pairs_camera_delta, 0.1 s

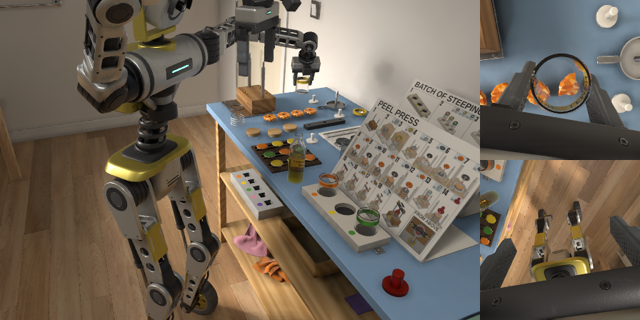R 37 -211 886, 0 87 49, -48 43 -76, 110. L 268 -333 1744, -1 59 81, 100 -2 3, 56. Base. Camera 716, 0 -87 -49

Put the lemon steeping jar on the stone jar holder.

R: position x=+0 y=+0 z=+0 | L: position x=+2 y=+28 z=-47 rotation rx=-0.4 ry=+4.1 rz=+3.0 grip=-10 | base forward=+0 left=+0 turn_left=+0.0
